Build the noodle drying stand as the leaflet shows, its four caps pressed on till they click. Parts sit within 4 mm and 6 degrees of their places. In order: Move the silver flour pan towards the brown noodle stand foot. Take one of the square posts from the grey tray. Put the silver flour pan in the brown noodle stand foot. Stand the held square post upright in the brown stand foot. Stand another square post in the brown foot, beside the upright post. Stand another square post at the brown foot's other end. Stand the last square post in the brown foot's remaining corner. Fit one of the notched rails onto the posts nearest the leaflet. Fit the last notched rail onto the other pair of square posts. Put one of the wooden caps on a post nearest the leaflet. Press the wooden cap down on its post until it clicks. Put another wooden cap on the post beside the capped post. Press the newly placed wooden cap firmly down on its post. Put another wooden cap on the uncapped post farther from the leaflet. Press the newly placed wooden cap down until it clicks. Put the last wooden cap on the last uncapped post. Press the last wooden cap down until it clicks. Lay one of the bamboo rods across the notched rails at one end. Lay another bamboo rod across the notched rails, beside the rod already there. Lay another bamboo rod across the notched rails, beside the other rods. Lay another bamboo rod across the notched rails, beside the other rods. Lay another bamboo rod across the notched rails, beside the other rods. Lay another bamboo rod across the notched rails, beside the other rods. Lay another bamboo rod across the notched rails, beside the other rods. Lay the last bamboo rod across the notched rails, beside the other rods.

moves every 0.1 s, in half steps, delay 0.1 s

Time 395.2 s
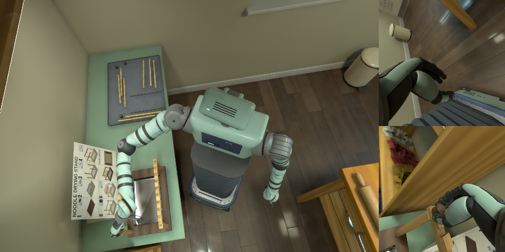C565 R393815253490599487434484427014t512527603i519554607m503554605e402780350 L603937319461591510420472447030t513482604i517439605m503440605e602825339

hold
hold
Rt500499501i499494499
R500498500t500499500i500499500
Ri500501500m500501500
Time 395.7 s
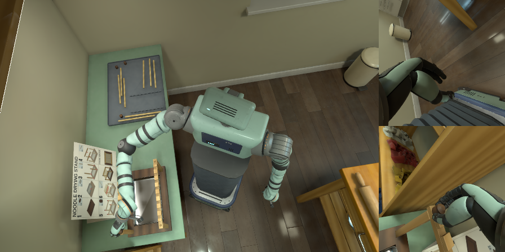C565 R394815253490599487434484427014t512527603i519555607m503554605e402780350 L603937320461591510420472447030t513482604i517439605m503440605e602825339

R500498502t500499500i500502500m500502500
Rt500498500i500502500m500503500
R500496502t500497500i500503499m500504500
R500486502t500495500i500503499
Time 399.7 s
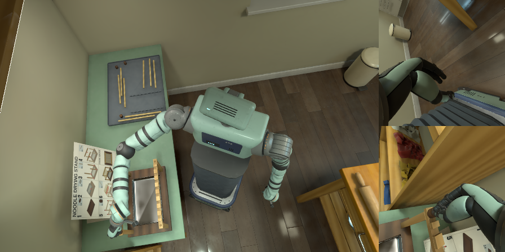C565 R393809253500600500433500426000t512534603i518544605m504544604e403775344 L603937319461591510420472447030t513482604i517439605m503440605e602825339

Ri499512500m500513501
R504494504
R502504502
R500512500i500501500
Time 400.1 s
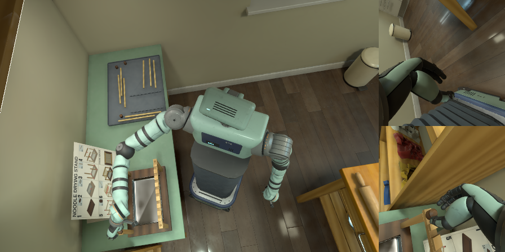C565 R394808253500600500433500426028t513519604i518559605m503560606e403775344 L604936320461591510420472447030t513482604i517439605m503440605e602825339

R500516500
R500516502
R500516502
R502514502
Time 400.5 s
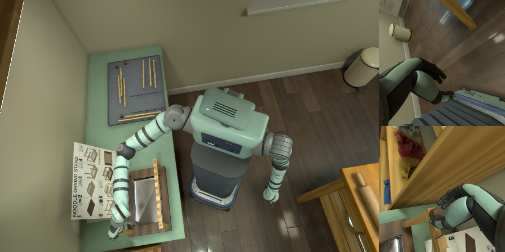C565 R393813252501600500433500426029t513519604i518560605m504560606e403776344 L603936319461591510420472447030t513482604i517439605m503440605e602825339

R502508504
hold
hold
hold
Rt500505500i500494500m500494500
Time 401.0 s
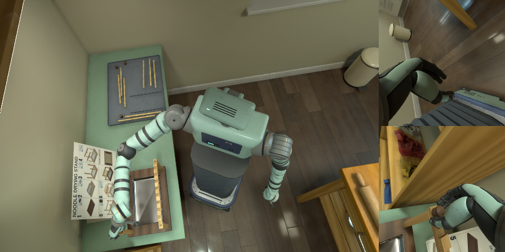C565 R394815253501600500433500426029t513519604i518560605m504560606e403777344 L603937320461591510420472447030t513482604i517439605m503440605e602825339

hold
R502494502i500494500m500494500
Rt500504501i500494500m500494500
Ri500494500m500494500
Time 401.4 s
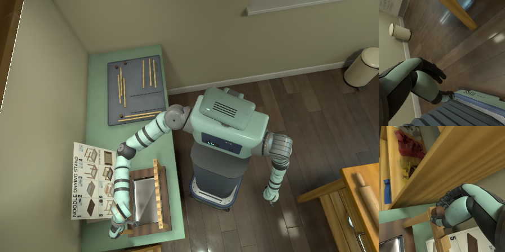C565 R394814253501600500433500426019t513523604i518554606m504554606e403777344 L603936319461591510420472447030t513482604i517439605m503440605e602825339

Rt500499500i500499500m500494500
R500496502t500504499i500497499m500499499
R500494502t501510497i500495498m500499498
R500492502t501512497i500494498
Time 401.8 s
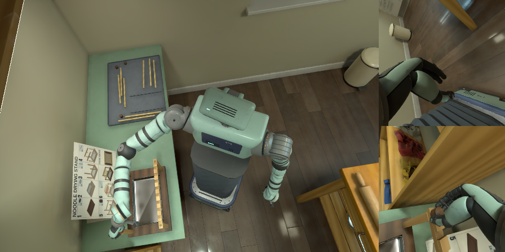C565 R394814252501600500433500426017t513522605i518552606m503551606e403777344 L603937319461591510420472447030t513482604i517439605m503440605e602825339

R502492502t501509498i499496499
R502492502i499495498
Rm500497499
Rt500507498
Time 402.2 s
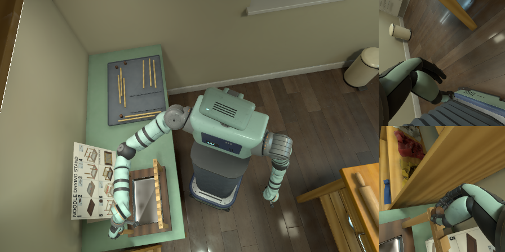C565 R393813252500600500433500426016t513524605i518552606m503552605e403777344 L603936319461591510420472447030t513482604i517439605m503440605e602825339

hold
Rt500506498i500496499m500498499
R502500502t500502500i500499500m500499500
R502504502t501500500i500501500m500501500
Rt500499500i500501500m500502500
R500494504t500498500i500502500m500503500
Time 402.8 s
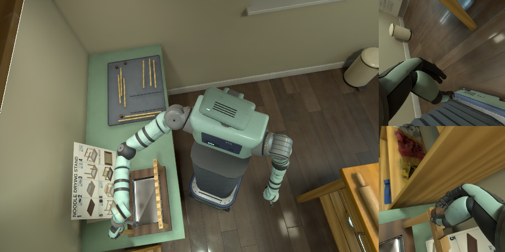C565 R394814252501600500433500426017t513523605i518552606m503553606e403777344 L603936320461591510420472447030t513482604i517439605m503440605e602825339

R499474510500502500500t500498500i500503500m500503500
R496454520502506496500t500495500i500507500m500506500
R490448543505512491500i500507500m500506500e478468524
R485450568507520487500
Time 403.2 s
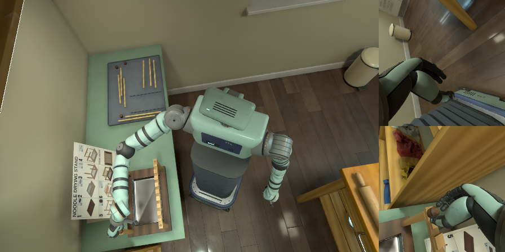C565 R393809254502600500431502428023t513520605i518556606m503556605e402775345 L603937319461591510420472447030t513482604i517439605m503440605e602825339

R479462591508528481500
R475478609512532477500
R472490617514536477500
R472498621514538477500
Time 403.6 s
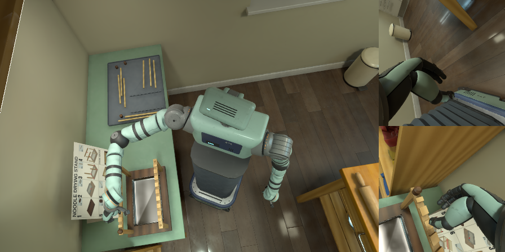C565 R389802273515599504420515443031t513517605i518561606m503561605e395768359 L603937320461591510420472447030t513482604i517439605m503440605e602825338

R472504621514540479500
R472506621514542480500
R474510621514542482500
R474514621515544484500
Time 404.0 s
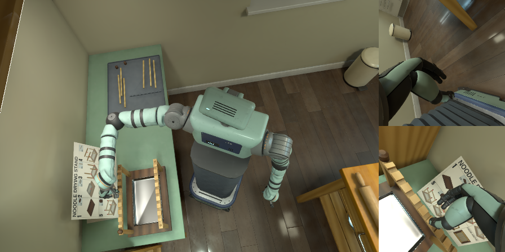C565 R383803300532595506410532471032t513517605i518562606m503561605e392758379 L603936320461591510420472447030t513482604i517439605m503440605e602825338

R474516621515544486500
R474518621515544488500
R476522619513546493500
R476524619514546495500
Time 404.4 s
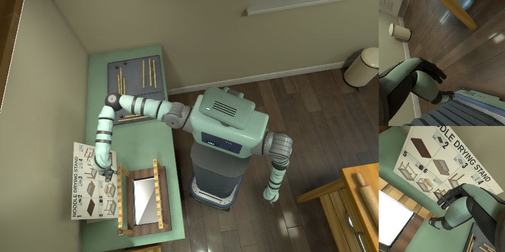C565 R378807326543590502410543505032t513517605i518562606m503561605e395741396 L603936320461591510420472447030t513482604i517439605m503440605e602825338

R476526619514544495500
R476526617514544499500
R477530615514544501500
R477534613514544503500
